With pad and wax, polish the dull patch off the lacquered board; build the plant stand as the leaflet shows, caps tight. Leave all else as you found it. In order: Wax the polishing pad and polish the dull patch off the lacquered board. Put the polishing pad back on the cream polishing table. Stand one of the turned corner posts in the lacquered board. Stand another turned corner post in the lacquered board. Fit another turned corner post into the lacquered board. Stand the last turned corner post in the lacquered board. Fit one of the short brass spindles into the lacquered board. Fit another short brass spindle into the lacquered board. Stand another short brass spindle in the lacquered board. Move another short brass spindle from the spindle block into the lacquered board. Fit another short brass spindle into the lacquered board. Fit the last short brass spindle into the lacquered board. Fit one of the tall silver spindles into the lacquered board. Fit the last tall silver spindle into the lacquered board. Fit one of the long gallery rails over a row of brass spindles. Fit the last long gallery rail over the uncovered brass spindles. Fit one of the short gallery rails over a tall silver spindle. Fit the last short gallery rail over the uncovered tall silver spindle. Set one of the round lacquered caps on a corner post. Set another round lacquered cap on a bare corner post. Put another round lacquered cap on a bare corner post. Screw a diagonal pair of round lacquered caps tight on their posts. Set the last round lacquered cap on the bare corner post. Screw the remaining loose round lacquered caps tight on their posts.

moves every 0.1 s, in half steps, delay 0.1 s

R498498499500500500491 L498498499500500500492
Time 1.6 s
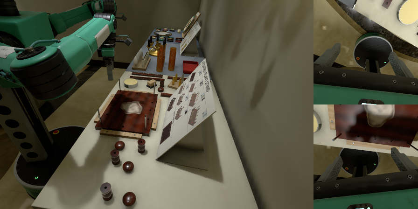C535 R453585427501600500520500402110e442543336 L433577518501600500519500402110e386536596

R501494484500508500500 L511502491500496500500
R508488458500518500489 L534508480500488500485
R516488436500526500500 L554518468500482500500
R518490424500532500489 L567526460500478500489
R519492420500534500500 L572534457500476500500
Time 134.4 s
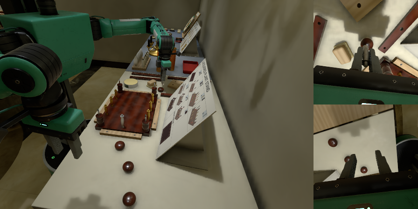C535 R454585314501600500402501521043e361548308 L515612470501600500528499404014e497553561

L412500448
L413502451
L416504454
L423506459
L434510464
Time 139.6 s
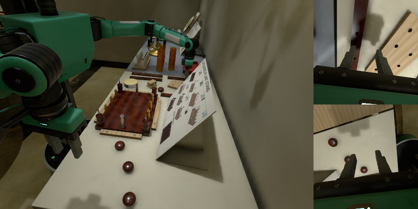C535 R454585314501600500402501521043e362549308 L561622507500600500489500401045e493559570

L536514525e508508482
L515506512
hold
hold
hold
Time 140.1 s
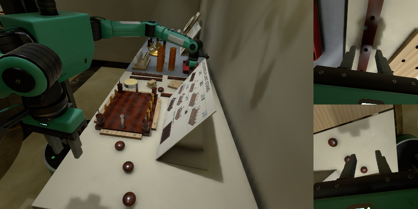C535 R454585314501600500402501521043e361548308 L568625512501600500489500401045e494559567

hold
L497512501
L497524501
L497526501
L498518499
L497510501
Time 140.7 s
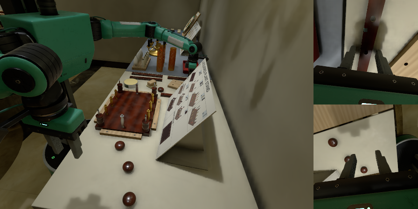C535 R454585314501600500402501521043e362548308 L568629512501600500489500401045e494561567

hold
hold
L497498501500500500460
L497498501500500500460
L500498500500500500461
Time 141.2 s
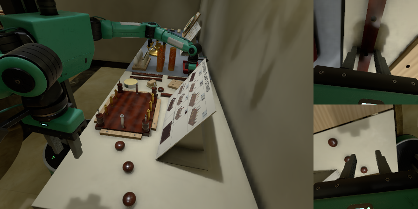C535 R454585314501600500402501521043e361548308 L568630512501600500489500401028e494562567

hold
L498494499
L492468499500502500500
L485442495500506500500
L466428482500512500500
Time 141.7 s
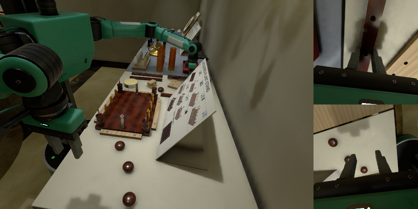C535 R454585314500600500402501521043e361548308 L567626511501600500488500401026e494561567

L445428470500520500500e494470517
L429436461500526500500e493472514
L423448454499528502500e495478509
L418460450499530502500
L417464448500532500500
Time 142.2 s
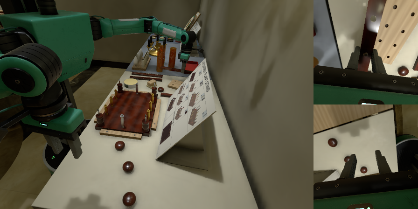C535 R454585314501600500402501521043e361548308 L551610501501600500467500406026e492554572

L413468446500534500500
L412472444499534502500
L412478442499534502500e508486482
Re508500501 L413480440499536502500e514490473
L413482440499536502500e515490469
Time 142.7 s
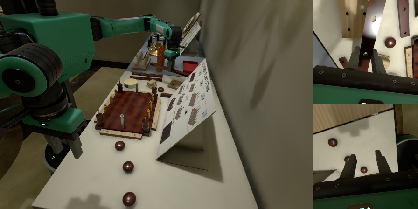C535 R454585314501600500402501521043e362549308 L527603486501600500439500421026e492551572

L415484439500534500500
L415488439500536500500
L416488437499536502500
L415490434499536502500
L417492435500534500500
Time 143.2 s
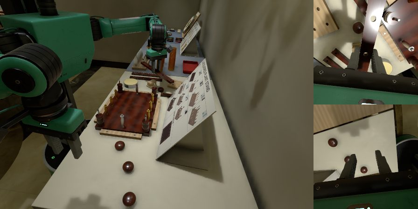C535 R454585314501600500402501521043e362548308 L504599468501600500416500446026e496549562

L419492436500534500500e522490431
L419494434500536500500e521490422
L419496434499536502500e517490419
L422498433499534502500e515496414
L422498431498532499500e511496408
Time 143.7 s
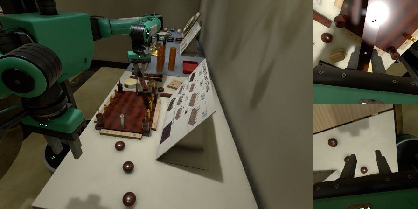C535 R454585314501600500402501521043e362548308 L483598450500600500403500477026e502546542

L422500431498532499500
L423502429500532500500
L426504428499528502500
L431506430499524502500
L438506434498518499500
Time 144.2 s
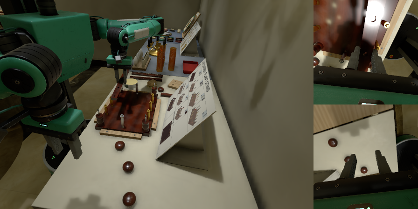C535 R454585314501600500402501521043e362548308 L462599429500600500400500505026e503545515

L450510442498510499500
L461512455
L479508476
hold
hold
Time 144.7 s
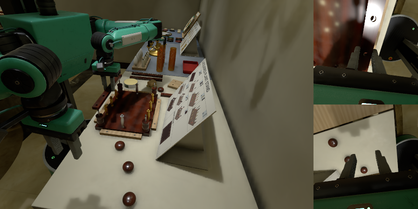C535 R454585314501600500402501521043e362548308 L452602417500600500401500512026e499547496

hold
hold
hold
L499502504498500499500e501500503
L499506504e502500505
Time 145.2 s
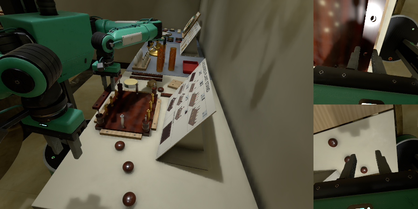C535 R454585314501600500402501521043e362548308 L453602417500600499401500512026e499547496

L499508504497500501500e502506505
L499510504e501510503
L499510502
L499510502
L499514502
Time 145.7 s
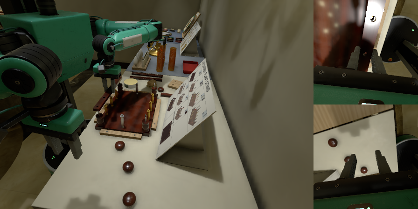C535 R454585314501600500402501521043e362548308 L453605418500600498401500512026e500548497

L497518501
L497512501
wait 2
L499502504
L501498504498500499500
L500498506
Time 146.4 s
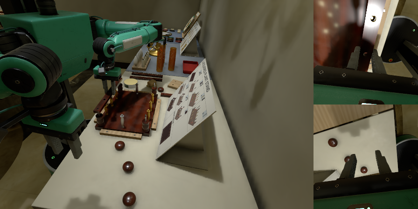C535 R454585314501600500402501521043e362548308 L453607418500600498401500512026e500550497

hold
L496498505
L494498504
L493498502
L496498499
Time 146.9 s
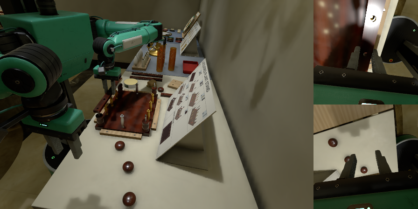C535 R454585314501600500402501521043e362548308 L452607418500600498401501512026e500550498

L497498497499500502500
L499498497
L501498498
L503498499
L504498501
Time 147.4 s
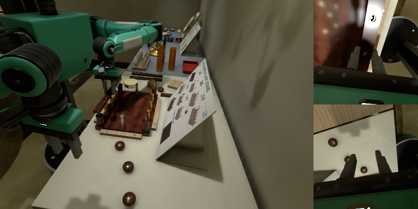C535 R454585314501600500402501521043e362548308 L452607418500600498401500512026e500550497

L503498503
hold
L499498504
L497502503
L497506503
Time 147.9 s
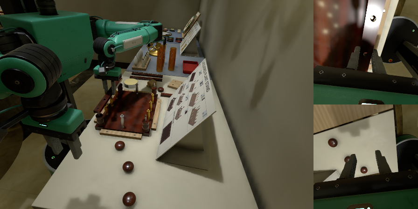C535 R454585314501600500402501521043e362548308 L453607418500600498401500512026e500550498

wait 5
L499498504
hold
hold
hold
L499508502
